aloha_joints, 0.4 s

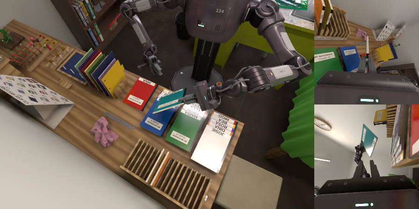R joints 17 72 -89 108 70 43 -29, 376 -193 105, 60 70 39, 30 26 -92, 20. L joints 72 42 -54 94 -58 9 -59, 597 17 274, 32 -81 -50, -47 -59 66, 6. Torso joints 623. Base. Camera 929 99 950, -37 -23 -90, -40 92 -8
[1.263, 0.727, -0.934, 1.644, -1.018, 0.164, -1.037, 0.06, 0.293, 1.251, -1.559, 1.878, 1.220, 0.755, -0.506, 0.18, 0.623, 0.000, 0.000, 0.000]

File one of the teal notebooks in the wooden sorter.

[1.247, 0.843, -0.939, 1.784, -0.943, -0.077, -1.070, 0.00, 0.199, 1.355, -1.580, 1.816, 1.251, 0.688, -0.441, 0.18, 0.623, 0.000, 0.000, 0.000]
